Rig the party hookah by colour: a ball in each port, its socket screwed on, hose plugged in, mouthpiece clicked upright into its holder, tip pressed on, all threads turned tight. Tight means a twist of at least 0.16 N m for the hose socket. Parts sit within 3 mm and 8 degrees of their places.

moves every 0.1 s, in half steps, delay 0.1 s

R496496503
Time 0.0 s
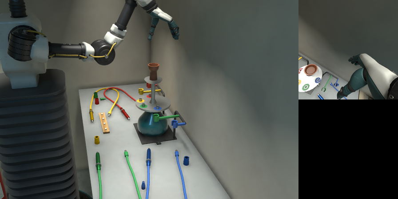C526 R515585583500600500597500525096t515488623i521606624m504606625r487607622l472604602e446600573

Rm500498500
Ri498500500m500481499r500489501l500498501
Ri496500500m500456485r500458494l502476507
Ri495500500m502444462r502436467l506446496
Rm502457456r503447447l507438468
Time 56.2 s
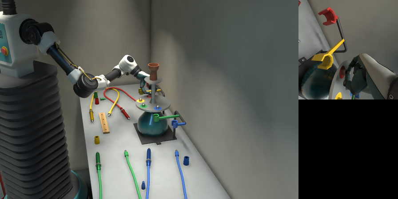C526 R504679629521579442594500534001t518534606i519556608m507545564r490542557l478541552e422646585

Rt501504499i501496498m500500499r500500499
Rt500501500i500499500m500500499r500500499
R497498501t500499500i500501500m500500501r500500501
Rt500496500i500503500m500500501r500500501
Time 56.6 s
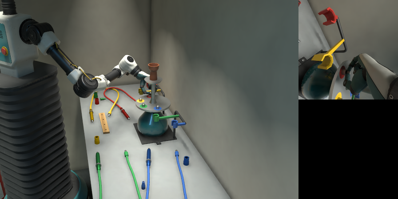C526 R504679629521579442594500534001t518534606i519556607m507545564r490542557l478541552e422646585

R498496504t500494500i500505500
R494488511t500491500i499511500m500499504r500500502l500499503
R493476519t500494500i498511500m500500506r500500504l500499504
R491468522t500499500i499506500m500500506l500499503
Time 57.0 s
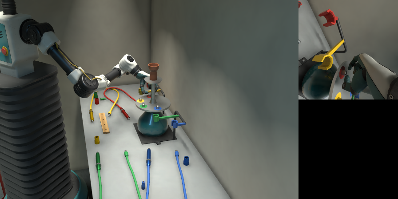C526 R503678630520579442594500534012t517527606i518564607m507544567r490542559l478540554e422646586

R492470520i499500500m500500505r500501503
R494482512m500499504r500500502l501500502
R497492505r500500502
hold
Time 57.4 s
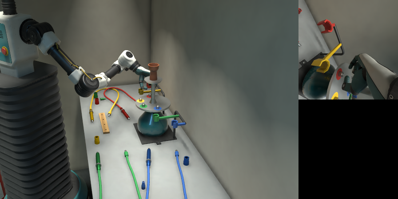C526 R502673633520579442594500534013t518527606i517567607m507543573r490542563l478540557e422647589

Rr500499501l500500502
Ri500500501r500499501
Rt500498504i500504506m499500504
Rt500487514i500516516m499505523r500499501
Rt499473518i502530517m498529544r500499501
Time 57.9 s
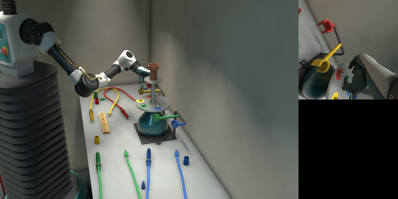C526 R502673633520579442594500534015t517526608i517569611m506543576r490541564l478540559e422647590

Rt499466513i503530510m499552545
Rt499474504i506522501m500552528r500499501
Rt498486499i505511498m503536508l501499501
Rt499494498m502519500
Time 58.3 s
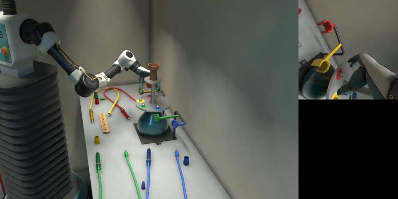C526 R502673633520579442594500534091t517492624i521603625m505593625r490540566l478540559e422647590

Rt499497499m501509500
hold
hold
R483482525506498510500t500506501i500492501m500494500
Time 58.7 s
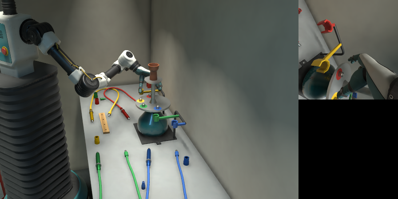C526 R502673633520579442594500534096t515488623i523606624m506606625r490540566l479539560e422647590

R464466551512496520500t500516501i500484501m500488500
R453452570514492525500t500516501i500485501m500488500
R445448575515488528500t500513500i500487500m500488500
R443444576514482530500t500513500i500487500m500488500
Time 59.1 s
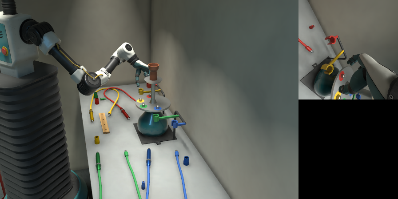C526 R495667644511585449592511538075t515503624i523591625m506595625r490540566l479539560e424647595

R440452577514476530500t499514500i500488500m500488500
R443484576514472530500t500507500i500494500m500488500
R444518577516470531500t500504500i500495500m500494500
R451550574516470531500t500502500m500495500
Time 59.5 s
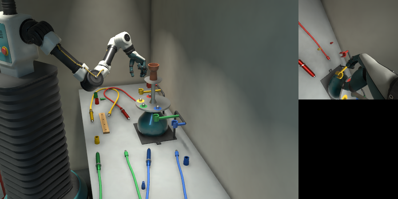C526 R482661661500591459580525555049t515515624i523579625m506580625r490540566l479539560e425648607

R456568567516474526500t500503500m500496500
R454574562518478523500t500501500m500498500
R451572560518478523500t500506499i500496500m500496499r500501498l500501498
R446568560520480522500t500502500i500499500m500498500r500501500l500500499
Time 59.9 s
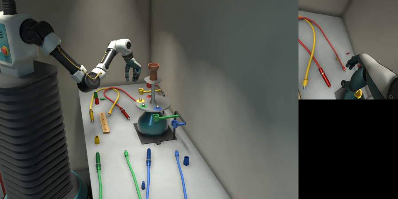C526 R472676675489594469562531572044t515517624i523576625m506576625r490540566l479539560e420653614

R444566561522482523500t500508499i500496500m500496499r500501498l500500498
R438562558520482522500t500498500i500502500m500501500r500500501l500500501
R436560559520484522500
R430556561523486521500
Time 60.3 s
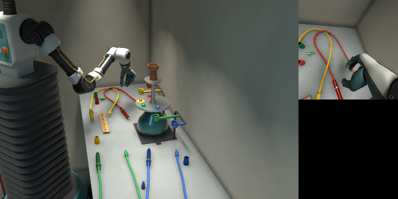C526 R460690688477595480546529584037t515522624i523574625m506574625r490541565l479539559e413658617

R429552560525488522500
R425550558525488522500
R425546558525490522500
R421542558525494522500
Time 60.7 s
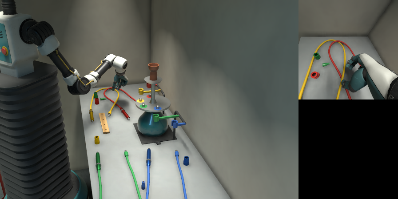C526 R444702702463593493534520592042t515518624i523576625m506575625r490540566l479539560e405663621

R419538557525496522500
R417534556526496520500
R418530554526498520500
R424524546522500518500
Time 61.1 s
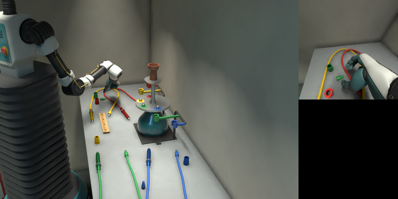C526 R427710714449586508528508596042t515518624i523576625m506575625r490540566l479539560e396666625

R436518537519502516500
R461508523511502510500
hold
R499496502
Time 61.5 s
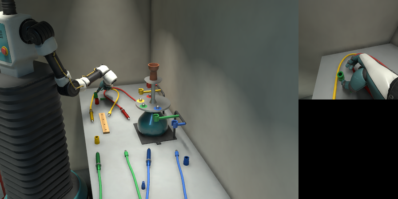C526 R416713721441579517528500596042t515518624i523576625m506575625r490540566l479539560e389668627

hold
R497500501
R487510503
R478522507
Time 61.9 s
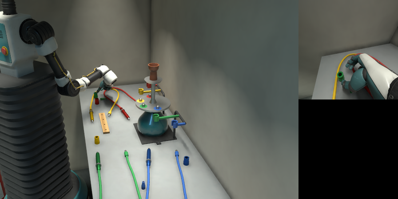C526 R416714722441579517528500596042t515518624i523576625m506575625r490540566l479539560e389668628

R476528508
R476526508
R477524506
R479522505
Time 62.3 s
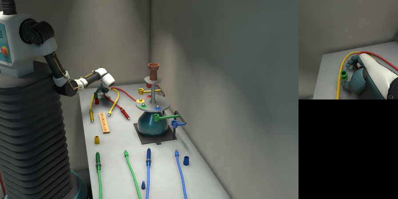C526 R411720723441579517528500596042t515518624i523576625m506575625r490540566l479539560e386668630

R487512503
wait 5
R498496499
hold
hold
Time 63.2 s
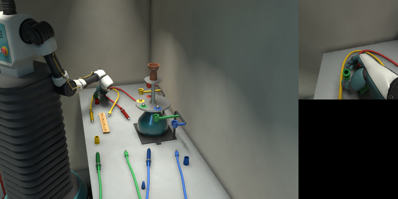C526 R409722724441579517528500596042t515518624i523576625m506575625r490540566l479539560e384668630

hold
Rt500504500i500495500m500496500
hold
Rt500504500m500496500
Rt500503500i500495500m500496500
Rt500503500m500496500
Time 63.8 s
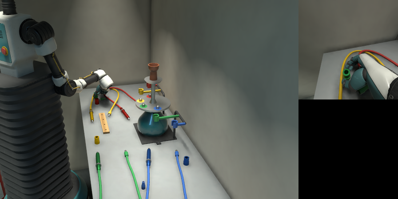C526 R409722723441579517528500596034t515522624i523571625m506571625r490540566l479539560e384668630

Ri500495500m500496500
Rt500503500i500495500m500496500
Rt500503500i500495500m500496500
R498498499t500503500i500495500m500496500
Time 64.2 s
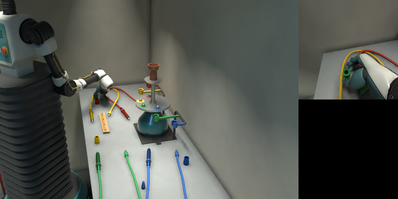C526 R409722724441579517528500596027t515525624i523566625m506567625r490540566l479539560e384668630

Rt500498500i500495500m500496500
Ri500497500m500496500
Ri500501500m500496500
Rm500496500
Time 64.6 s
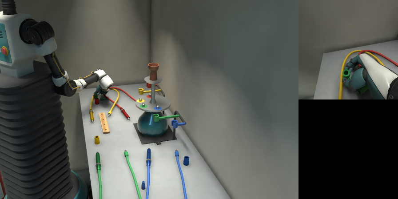C526 R409722723441579517528500596022t515524624i524561626m506562625r490540566l479539560e384668630

Rt500503500i500498500m500499500
Rt500512498i499493498m500497498r500500498l500500498
Rt501519496i499489497m500494497r500500497
R498488499t501520495i499490497m500492496l501500497
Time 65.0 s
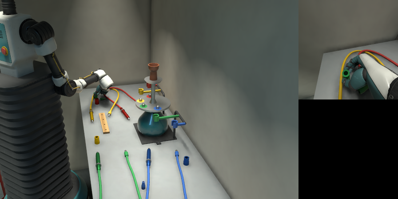C526 R409722723441579517528500596020t515525624i523560625m506560625r490540566l479539559e384668630

R499472502t501520494i499489496m499491496r500500497
R505452498m499490496r500500497l501501498
R514434489500502500500l500500498
R536430474501504498500r500500497l500500498
